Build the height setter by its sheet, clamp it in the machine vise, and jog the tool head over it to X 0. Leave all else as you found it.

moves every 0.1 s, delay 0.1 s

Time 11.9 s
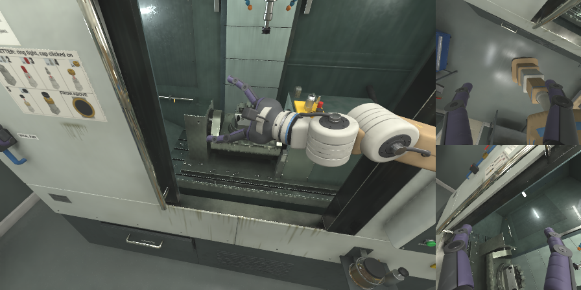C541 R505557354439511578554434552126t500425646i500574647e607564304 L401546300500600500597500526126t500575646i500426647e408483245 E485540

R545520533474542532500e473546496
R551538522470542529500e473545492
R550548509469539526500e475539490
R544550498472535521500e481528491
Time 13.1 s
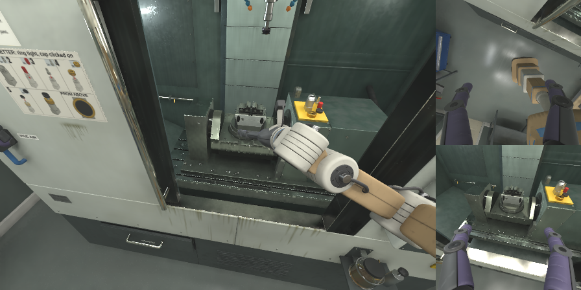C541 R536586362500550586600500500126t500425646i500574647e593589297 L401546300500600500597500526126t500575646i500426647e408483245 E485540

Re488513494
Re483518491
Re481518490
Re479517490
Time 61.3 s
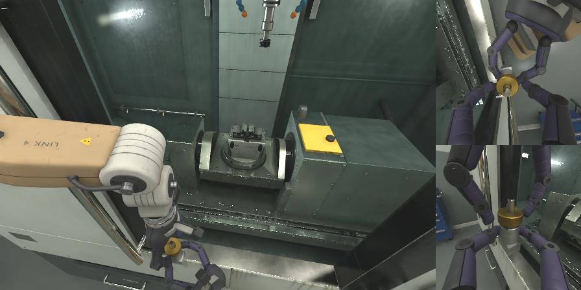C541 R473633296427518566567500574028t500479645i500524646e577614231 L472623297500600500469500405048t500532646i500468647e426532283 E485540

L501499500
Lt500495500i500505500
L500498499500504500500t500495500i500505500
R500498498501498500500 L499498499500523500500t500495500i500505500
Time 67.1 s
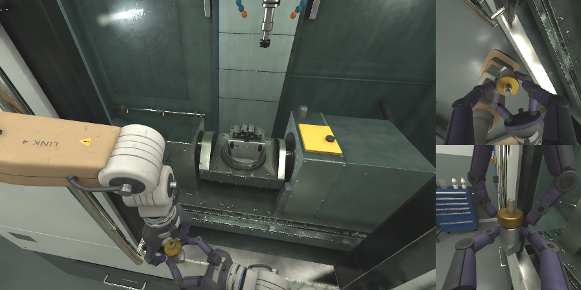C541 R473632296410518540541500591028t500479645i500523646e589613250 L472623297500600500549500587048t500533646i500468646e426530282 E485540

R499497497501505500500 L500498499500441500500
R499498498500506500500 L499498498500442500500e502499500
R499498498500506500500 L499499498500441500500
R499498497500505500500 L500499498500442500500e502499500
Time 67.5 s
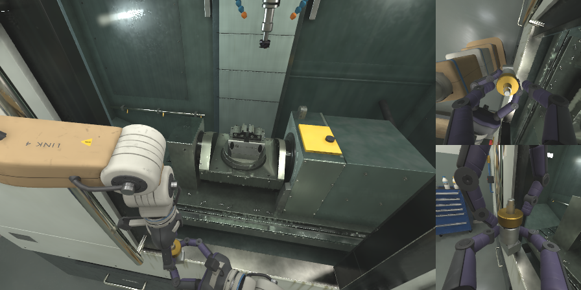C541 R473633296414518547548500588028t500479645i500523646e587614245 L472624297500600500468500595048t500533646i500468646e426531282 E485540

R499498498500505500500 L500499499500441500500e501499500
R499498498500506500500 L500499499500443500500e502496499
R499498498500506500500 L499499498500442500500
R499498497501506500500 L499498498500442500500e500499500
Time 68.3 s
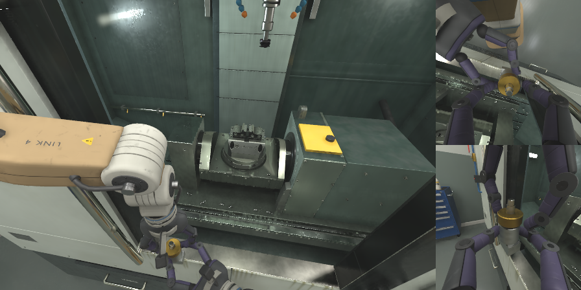C541 R473632296422518560561500579028t500479645i500523646e580614236 L473623297500600500408500460048t500533646i500468646e427530282 E485540

R499498497500506500500 L499499499500441500500e499501500
R499498498500505500500 L499500498500446500500
L500499498500464500500e500500500
hold
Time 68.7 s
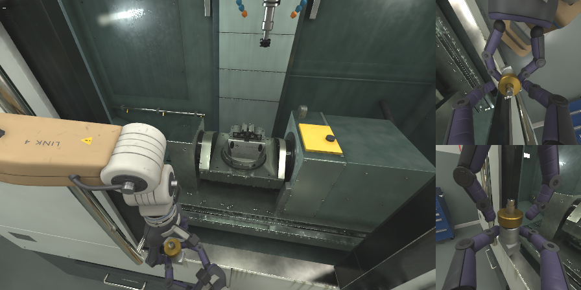C541 R473632296426517565567500575028t500479645i500523646e577614232 L472623297500600500463500407048t500533646i500468646e426531283 E485540

R500498499500501500500
hold
hold
L500498498501500500500
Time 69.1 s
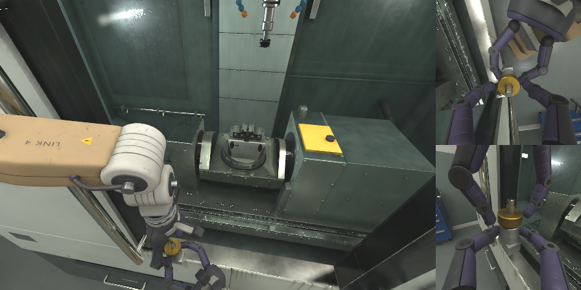C541 R473632296427518566567500574028t500479645i500523646e577614231 L472624297500600500469500405048t500533646i500468646e426531282 E485540

hold
hold
R499498498
hold
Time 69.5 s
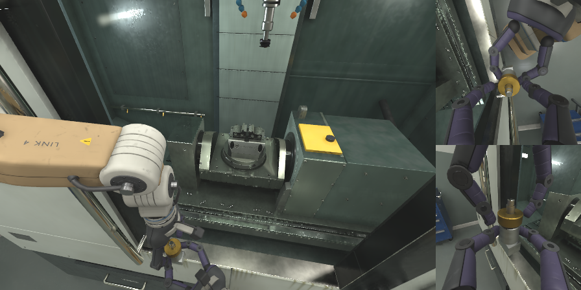C541 R473632296427518566567500574028t500479645i500523646e576614231 L472623297500600500469500405048t500533646i500468646e426531282 E485540

hold
hold
L497499499t500495500i500505500
R500497499 L496499499
L496499498
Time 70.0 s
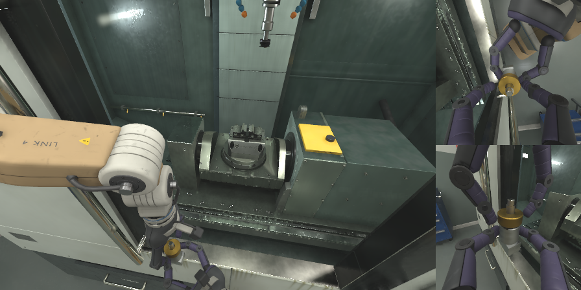C541 R473632296427518566567500574028t500479645i500523646e576614231 L471623297500600500469500405040t500529646i500472646e426531282 E485540

R500498499501499500500 L498499498500504500500t500495500i500505500
R500498499501498500500 L500499499500523500500i500505500
R501498499500496500500 L500498499500544500500t500496500
R501498499500495500500 L500498499500556501500t500494499i500509498
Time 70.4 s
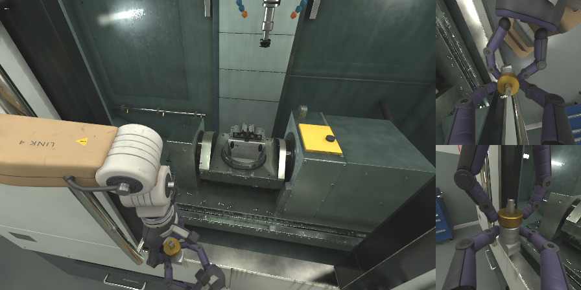C541 R473632296425518563564500577028t500479645i500523646e578614233 L471623297500600500434500425035t500526646i500474647e426530282 E485540

R501498499500494500500 L500499498500558500500t500482494i500527490e506488498
R501497500500494500500 L500499498500559500500t500472487i500542478
R501497501500494500500 L500498497500559500500t500472485i500544474
R501498502500495500500t500532484i500456473 L500499497500559501500t500472486i500544473e507487497
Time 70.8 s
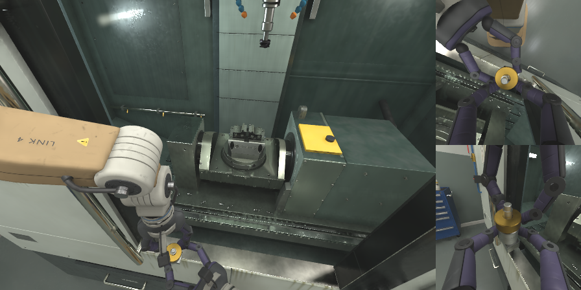C541 R472633295420518557558500581028t500475646i500519645e582614237 L471623298500600501401500488000t500505638i500494639e428525281 E485540

R502497504500495501500t500536483i500460477 L499500497500559501500t500485493i500528483
R501497501500495501500 L499499497500558500500i500527484
R501497501500496500500 L499499497500548500500t500509508i500492508
R500497500 L499500497500526500500t500508506i500493506
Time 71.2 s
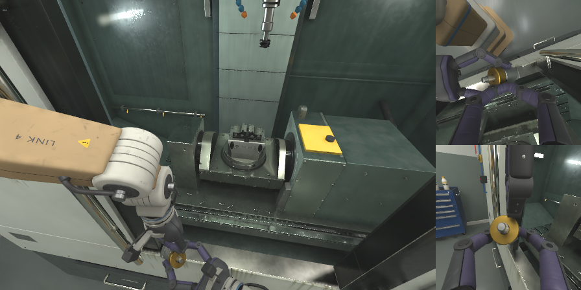C541 R473633296416518552553500585028t500475646i500520645e584614242 L471623297500600501421500562000t500507641i500496642e430521280 E485540

R500497500500499500500 Lt500504505i500495505
Lt500498502i500499503
L499499498i500500502
R499496499 Lt500495500i500501502
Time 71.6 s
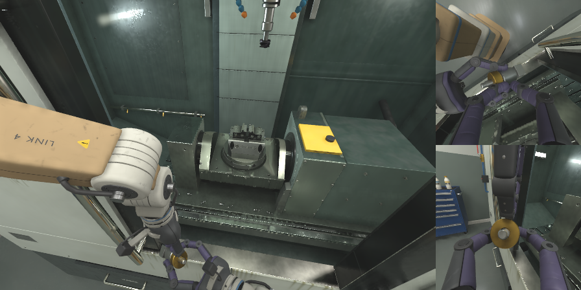C541 R473633296416518551552500585028t500476646i500520645e585614242 L471623297500600500426500567000t500510646i500495645e430520280 E485540

Lt500496499i500501500
R500498499 L500499498500500500500t500484492i500519490
Lt500473483i500534476
Lt500469479i500540468
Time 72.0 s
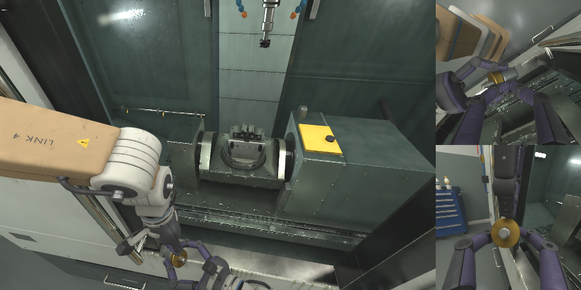C541 R473633296416518551552500585028t500476646i500520645e585614242 L471623297500600500426500567000t500507645i500497645e430520280 E485540

L499499499t500471480i500538469
Lt500472480i500537469
Lt500473480i500536469
L500494498t500479485i500529477
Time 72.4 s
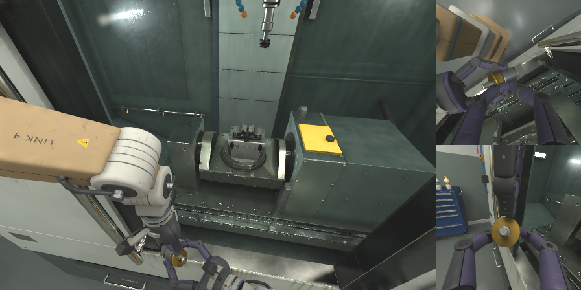C541 R473633296416518551552500585028t500476646i500520645e585614242 L471623297500600500426500567000t500507645i500497644e430520280 E485540

L500488498t500497495i500507493
Rt500535482i500458476 L500483499t500515500i500483502
L500482499t500520502i500476504
L499487498500486500500
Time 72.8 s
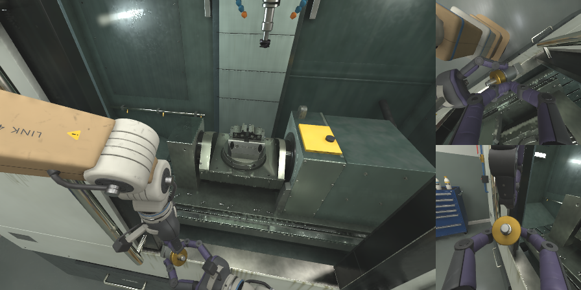C541 R473633296416518551552500585028t500477646i500521646e585614242 L471617297501600500425500566023t500522645i500482646e429517279 E485540

L499493499500467500500t500508501i500487502
Rt500533483i500456474 L499497499500454500500t500501500i500496500
L500499499500451500500i500501500e496508503
L500499498500450499500t500498501
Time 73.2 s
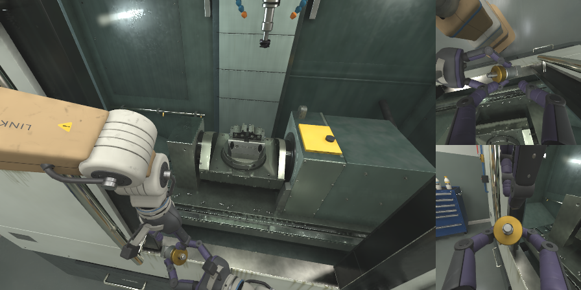C541 R473633296416518551552500585028t500477646i500522646e585614242 L471616297500600501400500508034t500526645i500475647e427519279 E485540

L500499498500450499500
L500499498500451500500i500501500
L500499498500451500500t500499500i500501500e498508502
L499499499500451500500
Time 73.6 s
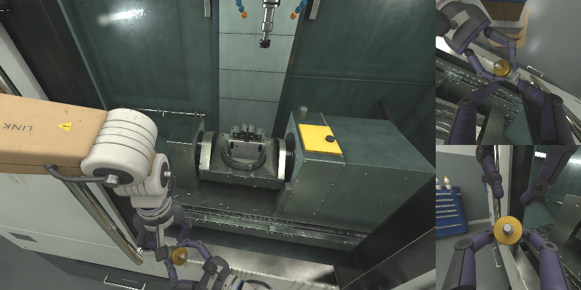C541 R473633296416518551552500585028t500477646i500522646e585614242 L471616297500600501418501442031t500524646i500476647e426523280 E485540

L500499499500451499500t500499500i500501500
L503500496500465500500
L507501491500483500500t500499500i500501500
L513502487t500499500
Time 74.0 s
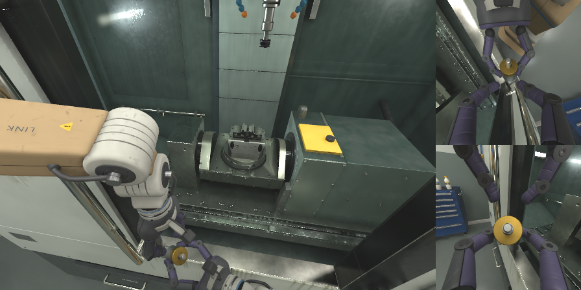C541 R473633296416518551552500585028t500477646i500522646e585614242 L473617295500600501449501414029t500523646i500477647e426526281 E485540

L517503484500500500500
L517504484
L512503487
L507501492
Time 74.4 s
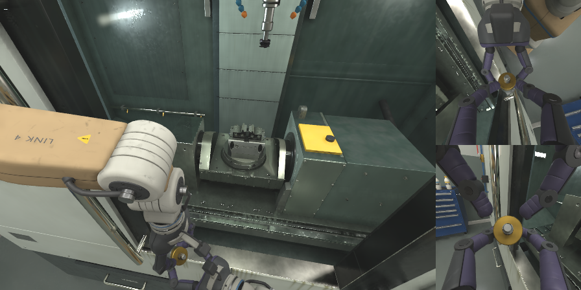C541 R473633296416518551552500585028t500477646i500522646e585614242 L479619290500600500448500414028t500523646i500478647e430528282 E485540

L502499496500500500500
hold
R499498498
hold
L500502500
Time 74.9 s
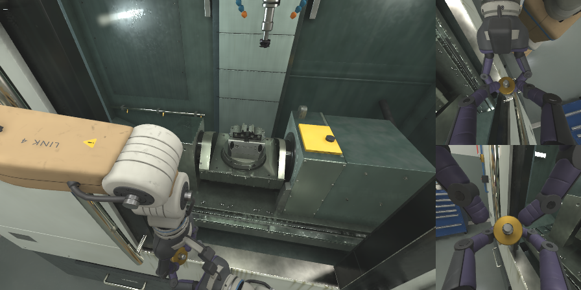C541 R473633296416518551552500585028t500477646i500522646e585614242 L480619290500600500448500414028t500523646i500478647e431528282 E485540

L500506501
L500508502
L500509502
L500506501e504501500
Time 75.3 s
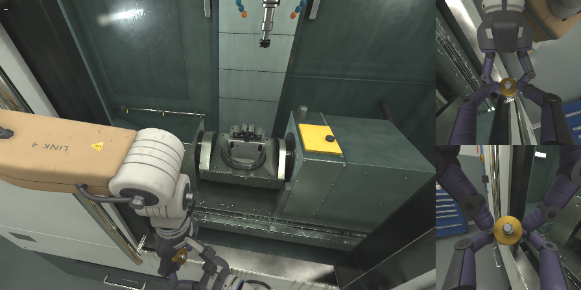C541 R473633296416518551552500585028t500477646i500522646e585614242 L480622291500600500448500414028t500523646i500478647e432530282 E485540

Le502499500
hold
hold
L499499498t500497500i500503500
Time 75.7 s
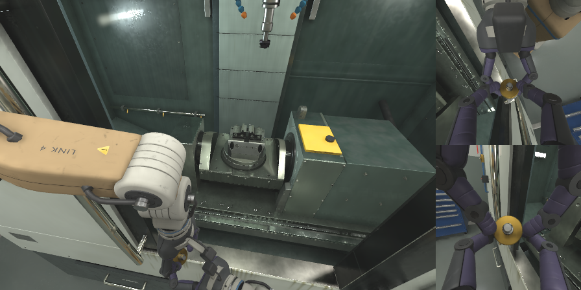C541 R473633296416518551552500585028t500477646i500522646e585614242 L480623292500600500448500414028t500523646i500478647e433530282 E485540

Lt500490500i500510500
Lt500490497i500515495
Lt500495500i500506500
Lt500496500i500504500
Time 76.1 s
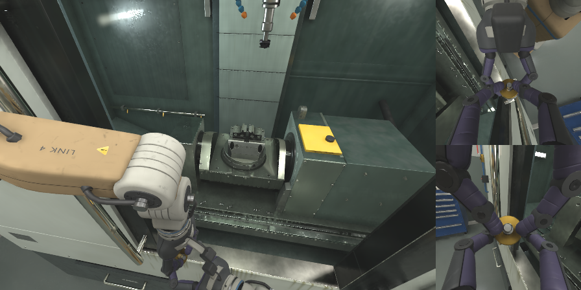C541 R473633296416518551552500585028t500477646i500522646e585614242 L480623292500600500448500414009t500514645i500488645e433530282 E485540

Lt500499500i500501500
Lt500485493i500521490
Lt500475486i500535478
Lt500473484i500538474
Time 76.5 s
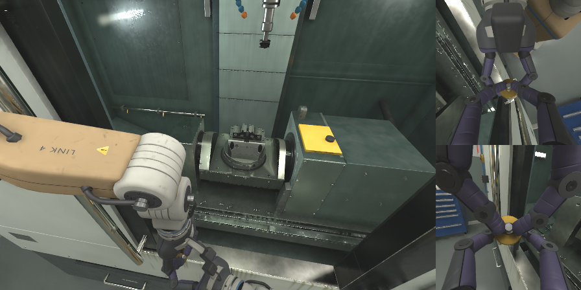C541 R473633296416518551552500585028t500477646i500522646e585614242 L480623292500600500448500414004t500511645i500491645e433530282 E485540

L499498499t500473484
L498497499t500474485i500536476
L496495500t500475486i500535477
L495494501t500476486
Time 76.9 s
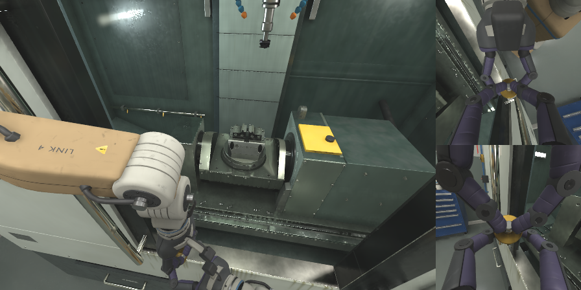C541 R473633296416518551552500585028t500477646i500522646e585614242 L479622292500600500448500414003t500510644i500491645e432530282 E485540

L494494502
L493493503i500534478
L491493504
L491494504
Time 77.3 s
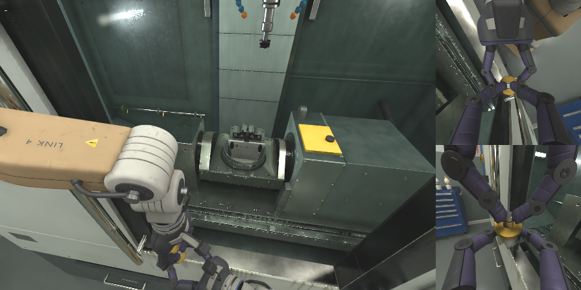C541 R473633296416518551552500585028t500477646i500522646e585614242 L477620293500600500448500414003t500510644i500491645e429528282 E485540

L491495504
L491496503
L491496503t500477487i500533479
L492497502t500479488
